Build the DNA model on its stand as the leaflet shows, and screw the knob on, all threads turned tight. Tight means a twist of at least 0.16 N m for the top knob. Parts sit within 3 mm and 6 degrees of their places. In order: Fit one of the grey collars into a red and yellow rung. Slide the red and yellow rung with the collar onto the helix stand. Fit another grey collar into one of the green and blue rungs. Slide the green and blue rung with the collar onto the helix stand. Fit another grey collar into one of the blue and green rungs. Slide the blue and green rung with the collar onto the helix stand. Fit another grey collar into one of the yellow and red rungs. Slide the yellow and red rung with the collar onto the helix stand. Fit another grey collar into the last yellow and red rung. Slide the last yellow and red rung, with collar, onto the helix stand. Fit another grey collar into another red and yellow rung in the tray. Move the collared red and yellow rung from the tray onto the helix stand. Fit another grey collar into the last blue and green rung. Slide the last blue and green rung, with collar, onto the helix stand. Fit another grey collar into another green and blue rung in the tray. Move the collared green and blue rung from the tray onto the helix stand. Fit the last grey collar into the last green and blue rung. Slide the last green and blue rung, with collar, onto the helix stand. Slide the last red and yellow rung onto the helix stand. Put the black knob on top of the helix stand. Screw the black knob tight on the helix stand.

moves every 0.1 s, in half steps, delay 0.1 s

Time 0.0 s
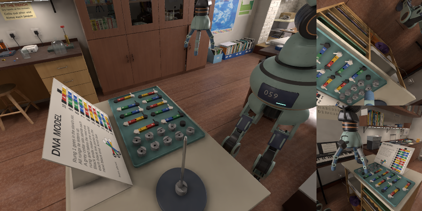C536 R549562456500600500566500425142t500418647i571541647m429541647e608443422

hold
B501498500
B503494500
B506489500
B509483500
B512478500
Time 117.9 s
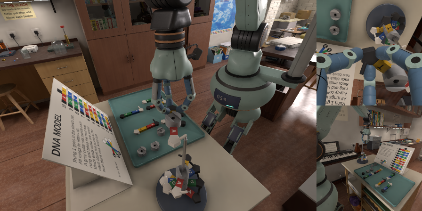C536 R506560327503600495524494403018t500482645i517509646m487508645e560472393

R507496473500470500500
R504502487500486500500
R501504494
R500502500498500500500
hold
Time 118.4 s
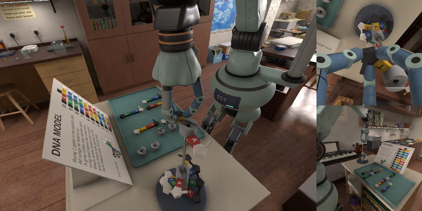C536 R509559320505600496548494413018t500482645i516509646m487508645e559475389

hold
hold
R498502500500504500500t501510496m511496495
R498506500500508500500
R498508500
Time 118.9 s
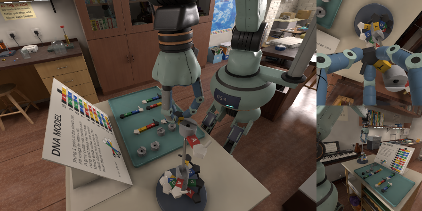C536 R509559320505600495548493412018t500482645i516509646m487508645e559475389

R500510500500502500500
R500510498t501510496
R500512500t501510496
R498512502t501510495
R498510502t501510495
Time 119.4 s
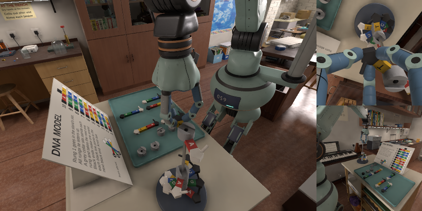C536 R508562319504600495545493411018t500482646i516509646m487508646e559476388

R502508502t501510495
R504504501t501510496
R500500498t501510496
R496502497t501510496
R498502498t501510495
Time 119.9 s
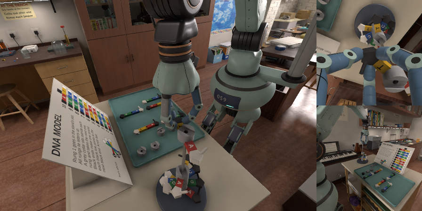C536 R508564320505600495545493411018t500482646i516509646m487508646e559476388

R504500499t501510495
R502500498t501510495
R496500497t501510495m511497495
R496502499t501510496
R500504500t501510495
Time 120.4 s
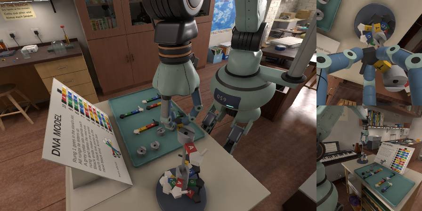C536 R508564319504600495545494411018t500482646i516509646m487508646e558477388

R502502500t501510495
Rt501510495
Rt501510496
Rt501510496
Rt501510496
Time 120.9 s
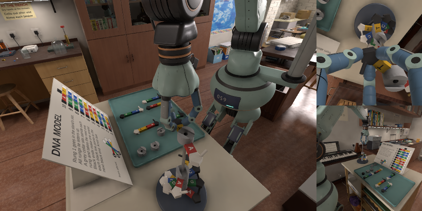C536 R508565319504600495545493411018t500482646i516509646m487508646e558477388

R500504500t501510495
R500510500t501510495
R500522500t501510495
R500534500t501510495i483489489
R500554500t501510495
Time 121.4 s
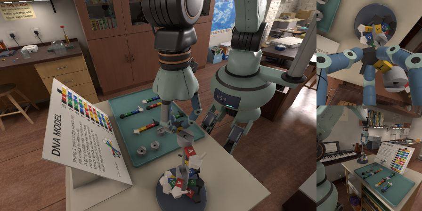C536 R508568319505600495545493411018t500483645i516509646m487508646e558477387

R500570500t501510495
R500578500t501510496
R500580500t501510496
R500570500500498502500t501510496
R500554500t501510496
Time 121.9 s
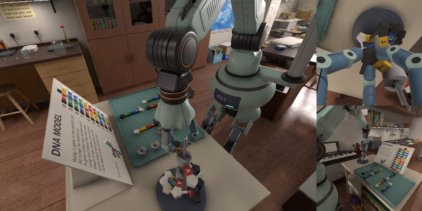C536 R508588320505600495545494411018t500483646i516509646m487508646e554483383

R500534500t501510495
R500520500t501510495
R500512500t501510495i483488490
R500508500t501510496m511497495
Rt501510496
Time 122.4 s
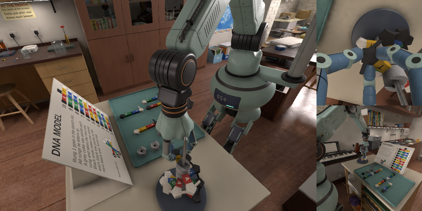C536 R508595320504600495546494411018t500483645i516509646m487508646e553486381

Rt501510496
Rt501510495
Rt501510495m511498495
Rt501508497i487491493m508498497
Rt500502499i495497498m503499499
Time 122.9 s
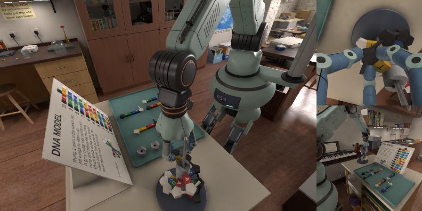C536 R508595320504600495546494411018t500483646i516509646m487508646e553486381

R500498498t500499500i501500500m499500500
R500496498t500497500i503501500m497502500
R500494500t500495500i504502500m496503500
R500488500t500488500i510506500m488507500
R500478502t500490500i508505500
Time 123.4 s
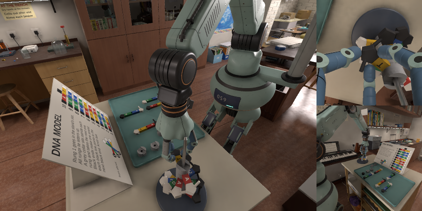C536 R508594319504600495546494411027t500478646i520511646m483510646e553486381

R498464510i505503500
R494456523i501501500
R485466540
R477490553502502500500
R467526563504502501500
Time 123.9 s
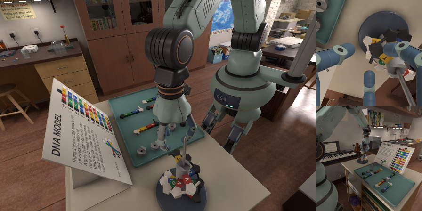C536 R507586324504600495546494411045t500469646i526515646m474515646e554481386

R462554569504504503500
R458572568504504503500
R458580568505502505500
R464580559505502505500
R469578549504504503500
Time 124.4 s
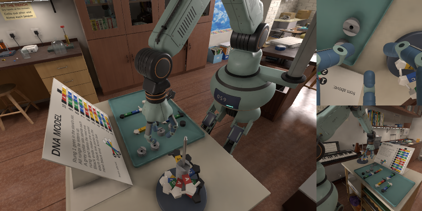C536 R495603344501600498543498410045t500469646i526515646m473515646e547484389

R478568533
R486558520502500502500
R494538509502500502500
R500522502
R500510500
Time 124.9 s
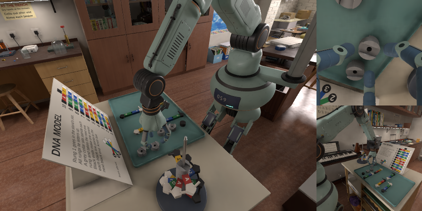C536 R491618351500600500542500409045t500469646i526515646m473515646e540492388

hold
hold
R500506500
R500512500
R500520500
R500522500
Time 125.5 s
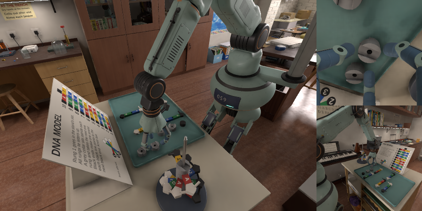C536 R491620351500600500542500409045t500469646i526515646m473515646e539493388

R500520500
R500514500
R500508500
hold
hold
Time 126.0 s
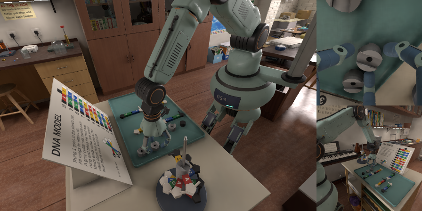C536 R491625351500600500542500409045t500469646i526515646m473515646e538496387

Rt500504500i496498500m503498500
hold
Ri496498500
Rt500504500i496498500m503498500
Ri496498500m503498500
Rt500504500i496498500m503498500
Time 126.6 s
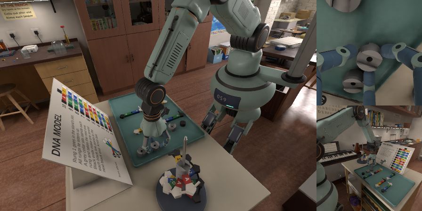C536 R491625351500600500542500409037t500473646i523513646m476514646e538496387

Rt500504500i498499500m503498500
Rt500501500i497498499
Rt500503499i494496497m505497498
R500494500
R500486500500502500500
R497476508500508500500i495497498m504498498
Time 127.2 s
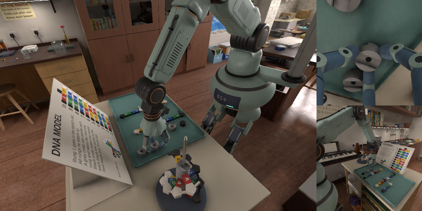C536 R491624351500600500542500409031t500476647i520511646m479512646e538496387

R495470517500516500500
R488472532500532500500
R481480550500550500500
R474488569500566500500
R472498578500578498500
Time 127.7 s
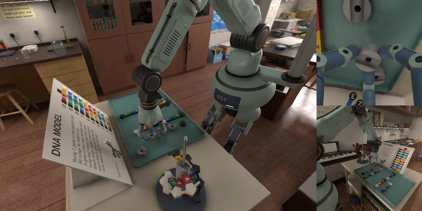C536 R488617360499600500512500401031t500476647i520511646m479512646e539490392

R471504576500578500500
R474506569500568500500
R481510552500552500500
R486512534502534500500
R493512517502516500500
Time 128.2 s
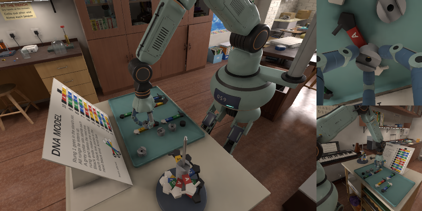C536 R481619378500600500452500412031t500476647i520511646m479512646e534489400

R497510506500506500500
hold
R500502500
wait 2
R500504500
R500508500500498500500
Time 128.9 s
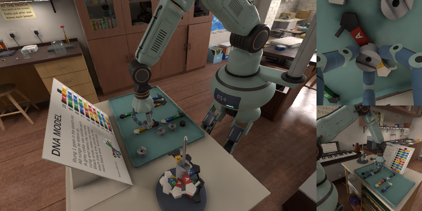C536 R480620379500600500448500415031t500476647i520511646m479512646e533491401

R500512498
R500512500
R500508502
R497504504
R496502510
